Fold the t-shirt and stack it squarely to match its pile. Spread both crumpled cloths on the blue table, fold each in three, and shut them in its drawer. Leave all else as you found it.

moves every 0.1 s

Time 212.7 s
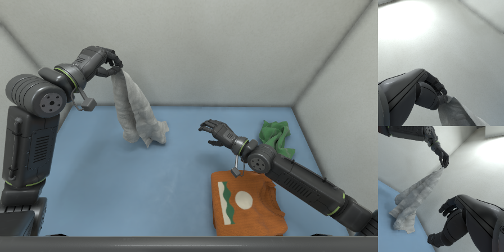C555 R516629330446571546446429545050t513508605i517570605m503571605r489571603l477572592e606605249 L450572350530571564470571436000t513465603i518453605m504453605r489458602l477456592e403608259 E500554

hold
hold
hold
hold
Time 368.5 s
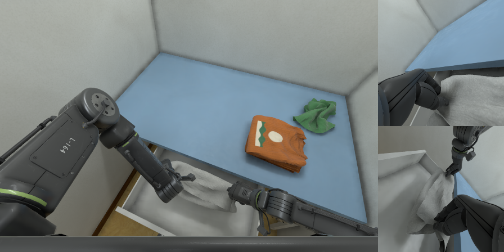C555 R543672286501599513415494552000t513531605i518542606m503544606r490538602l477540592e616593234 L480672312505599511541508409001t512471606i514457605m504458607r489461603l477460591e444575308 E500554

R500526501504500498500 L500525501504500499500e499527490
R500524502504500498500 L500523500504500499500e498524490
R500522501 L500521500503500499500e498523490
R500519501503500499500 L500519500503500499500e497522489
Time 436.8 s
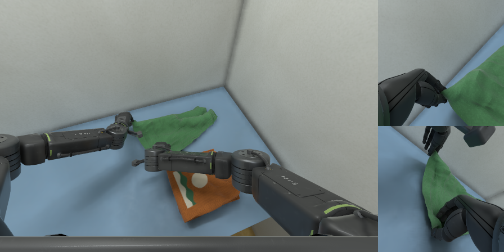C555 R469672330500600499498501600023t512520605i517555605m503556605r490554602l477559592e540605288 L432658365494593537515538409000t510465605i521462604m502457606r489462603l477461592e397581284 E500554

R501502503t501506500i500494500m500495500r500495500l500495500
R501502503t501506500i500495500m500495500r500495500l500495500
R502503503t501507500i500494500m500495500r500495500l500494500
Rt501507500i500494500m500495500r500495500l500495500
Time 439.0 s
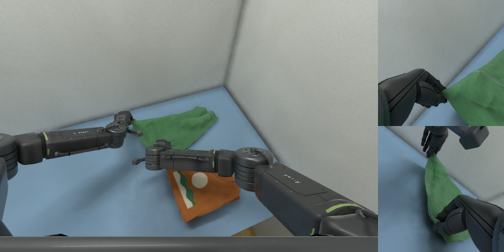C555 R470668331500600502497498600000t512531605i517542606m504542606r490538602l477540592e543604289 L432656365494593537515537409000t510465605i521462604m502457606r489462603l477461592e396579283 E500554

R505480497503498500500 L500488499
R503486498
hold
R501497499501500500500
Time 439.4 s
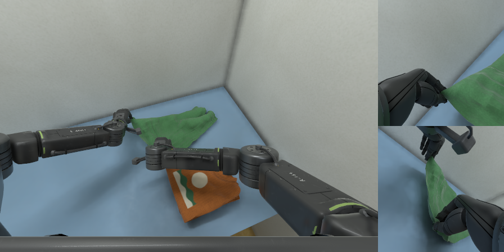C555 R471663330500600505495495600000t512531605i518543606m504542606r490538602l477540592e545603290 L432653365494593537515537409000t510465605i521462604m502457606r489462603l477461592e395578283 E500554

hold
hold
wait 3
L502499499
hold
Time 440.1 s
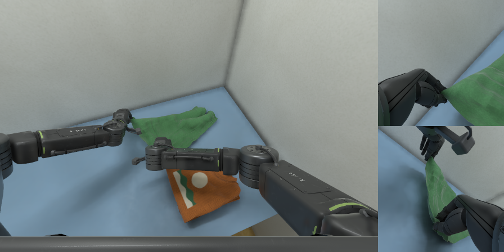C555 R471663330500600506495494600000t512531605i518543606m504542606r490538602l477540592e545604290 L432653365494593537515537409000t510465605i521462604m502457606r489462603l477461592e395578283 E500554

hold
R503495501501499500500 L501495499501501500500
R505490502502499500500 L501491499501502500500
R508483505504498500500 L501485499502502500500
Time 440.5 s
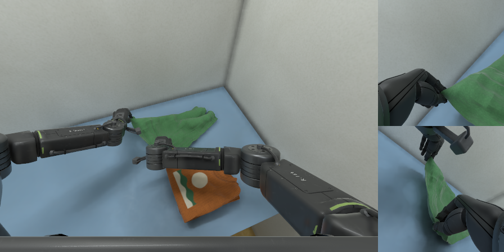C555 R471662331500600506495494600000t512531605i518543606m504542606r490538602l477540592e546603290 L432652365495592538514538409000t510465605i521462604m502457606r489462603l477461592e394578282 E500554

R509478506505498501500e513491509 L502480499503503500500
R512472508507497501500e518489511 L502474499504504501500
R514466510508497501500e520487512 L502470499504504501500
R517460512509496501500e524485513 L501464499505505501500
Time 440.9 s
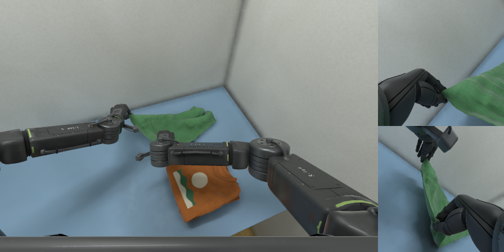C555 R475652334498599514491486599000t512531605i518543606m504542606r490538602l477540592e552600293 L432644365496591541510542410000t510465605i521462604m502457606r489462603l477461592e392574281 E500554

R518454514510496501500e525476518 L502459499506506500500
R519451515511495501500e525461526 L502455498506506500500
R518448515512495501500e524451529 L503453499507507500500
R518447515512495502500e524450526 L503452499507507501500
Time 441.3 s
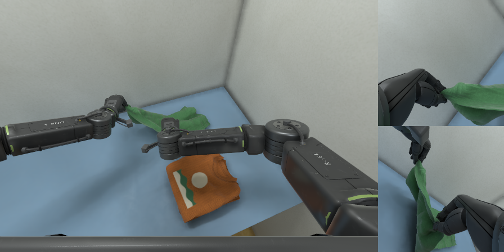C555 R480636340496596526486473595000t512531605i518543606m504542606r490538602l477540592e560590300 L433630365499588548504548412000t510465605i521462604m502457606r489462603l477461592e387569277 E500554

R517446515512495502500e524457518 L502451499507507501500
R517446515512495502500e524465512 L502450498506506501500
R515445514511495502500e523469508 L503450498506506500500
R515445514511496502500e522471506 L503450498506506499500
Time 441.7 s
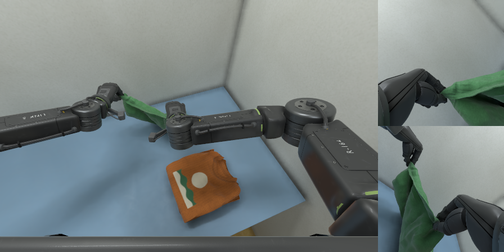C555 R485619345492592538482461590000t512531605i518543606m504542606r490538602l477540592e568577305 L434614365502584554497554416000t510465605i521462604m502457606r489462603l477461592e383562273 E500554

R514444514510496502500 L503449498506505499500
R514444514510496502500 L503449497506505499500
R513444514510496503500 L504448496506505499500e493481490
R512444514510496503500 L505448496506505499500e493483489
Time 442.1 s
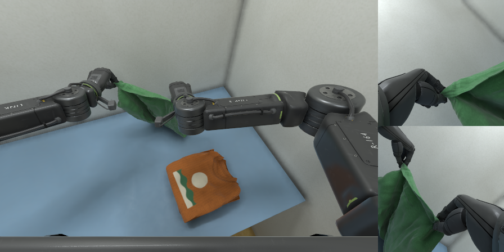C555 R489601350488587548479451585000t512531605i518543606m504542606r490538602l477540592e575569306 L435598365506581559493559420000t510465605i521462604m502457606r489462603l477461592e379557269 E500554

R512444514510496503500 L505448495506505499500e494483490
R512443514510497503500 L504447495506505500500
R511443513510496503500e516473498 L504447494506505500500
R510444513510496503500e516475497 L505447494506505500500
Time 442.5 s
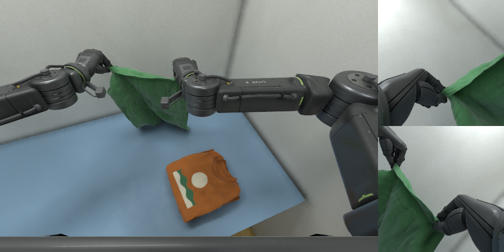C555 R492583355483581556477441578000t512531605i518543606m504542606r490538602l477540592e580560306 L436581364509577563489564424000t510465605i521462604m502457606r489462603l477461592e377552265 E500554

R509445512510496503500e513474497 L505449494506505499500
R508449511509497502500 L505452494505504499500
R508454509508497502500 L504457495505504499500
R506461508507498502500 L504462495504503500500
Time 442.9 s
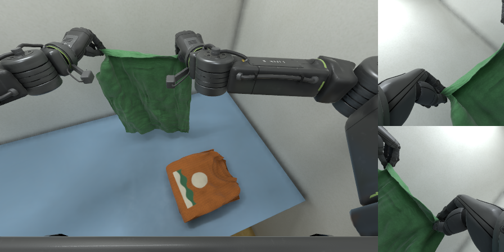C555 R494566360479575563476434571000t512532605i518543606m504542606r490538602l477540592e584553305 L437566363513573567487568428000t510465605i521462604m502457606r489462603l477461592e376548262 E500554

R505466506506498502500 L504468496504503500500
R504474505505498501500 L504474496
R503479503 L503480497502502500500
R502487502502499501500
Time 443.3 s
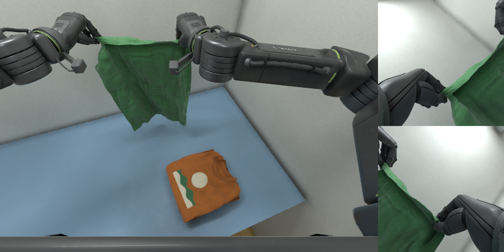C555 R495558362477571566475430567000t512532605i518543606m504542606r490538602l477540592e586550304 L438558362515571569485570431000t510465605i521462604m502457606r489462603l477461592e376546261 E500554

R502493500 L501493498
hold
hold
hold
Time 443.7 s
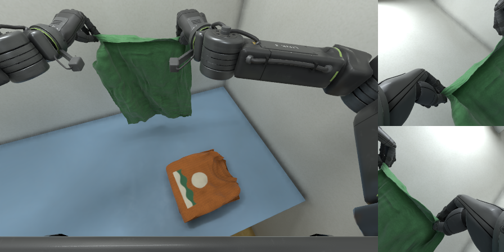C555 R495557362476571566476430567000t512532605i518543606m504542606r490538602l477540592e586549304 L438557362515571569484571431000t510465605i521462604m502457606r489462603l477461592e376546261 E500554

hold
hold
hold
hold
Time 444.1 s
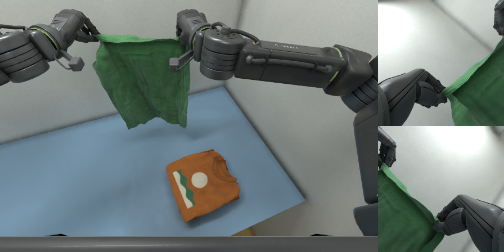C555 R495557362476571566476430567000t512532605i518543606m504542606r490538602l477540592e586549304 L438557362515571569485571431000t510465605i521462604m502457606r489462603l477461592e376546261 E500554

hold
hold
hold
hold
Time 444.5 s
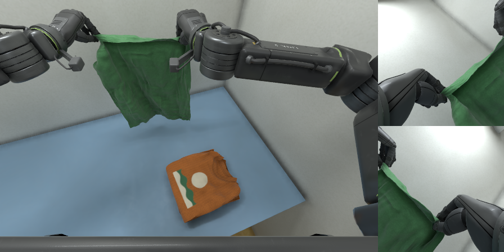C555 R495557362476571566476430567000t512532605i518543606m504542606r490538602l477540592e586549304 L438557362515571569485571431000t510465605i521462604m502457606r489462603l477461592e376546261 E500554

hold
hold
hold
hold
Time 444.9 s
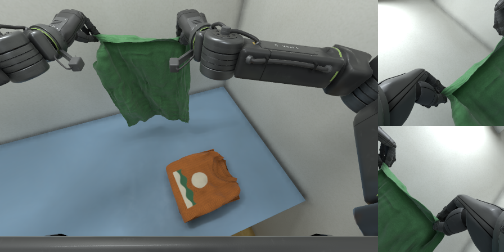C555 R495557362476571566476430567000t512532605i518543606m504542606r490538602l477540592e586549304 L438557362515571569485571431000t510465605i521462604m502457606r489462603l477461592e376546261 E500554

B499500501
B494503509
B484508524
B473514542
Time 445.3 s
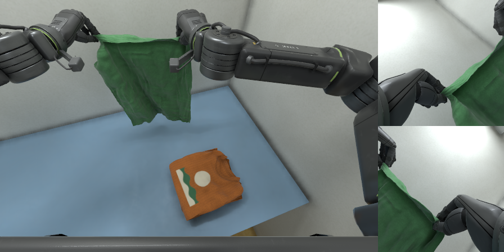C555 R494558361476571566476430567000t512532605i518543606m504542606r490538602l477540592e586549302 L438557361514571569484570430000t510465605i521462604m502457606r489462603l477461592e375546261 E500554

L495498493501500499500 B463519557
B456522566
B453523570
L501499499 B454521569
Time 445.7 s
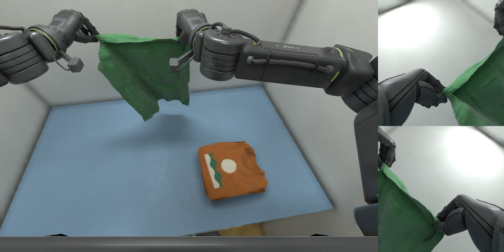C555 R495557361476571566476429567000t512532605i518543606m504542606r490538602l477540592e591549305 L438557361516570569485571431000t510465605i521462604m502457606r489462603l477461592e379546266 E500554

L505499501 B459519563
B467516551
B478512535
B489506518
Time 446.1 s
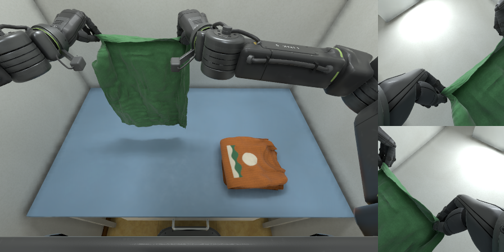C554 R495557363476571566476429567000t512532605i518543606m504542606r490538602l477540592e588550306 L439557363515570569485571431000t510465605i521462604m502457606r489462603l477461592e378546264 E500555

R502501503500500500500
hold
hold
hold
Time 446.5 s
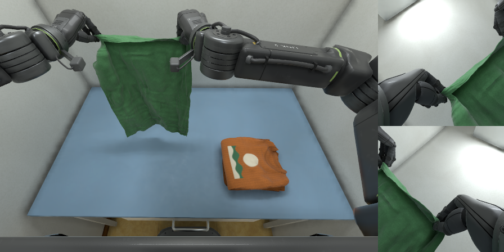C555 R495557362476571566476430567000t512532605i518543606m504542606r490538602l477540592e586549303 L438557362515571569485570431000t510465605i521462604m502457606r489462603l477461592e375546260 E500554

hold
hold
hold
hold
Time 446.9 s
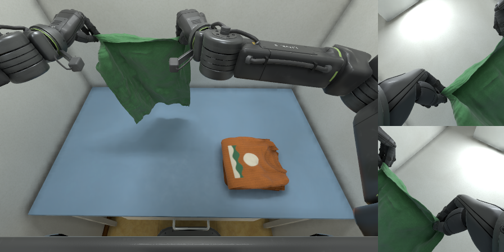C555 R495557362476571566476429567000t512532605i518543606m504542606r490538602l477540592e586549305 L438557362515571569485571431000t510465605i521462604m502457606r489462603l477461592e376546261 E500555

hold
hold
hold
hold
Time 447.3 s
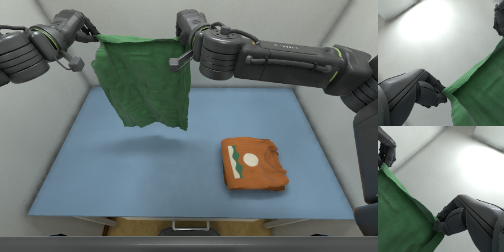C555 R495557362476571566476429567000t512532605i518543606m504542606r490538602l477540592e586549304 L438557362515571569485571431000t510465605i521462604m502457606r489462603l477461592e376546260 E500554

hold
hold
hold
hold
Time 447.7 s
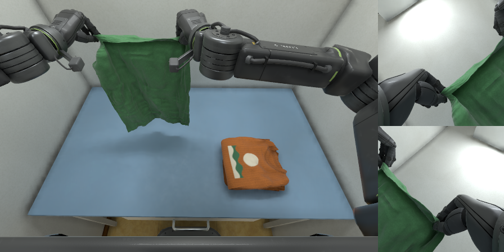C555 R495557362476571566476430567000t512532605i518543606m504542606r490538602l477540592e586549304 L438557362515571569485571431000t510465605i521462604m502457606r489462603l477461592e376546260 E500554

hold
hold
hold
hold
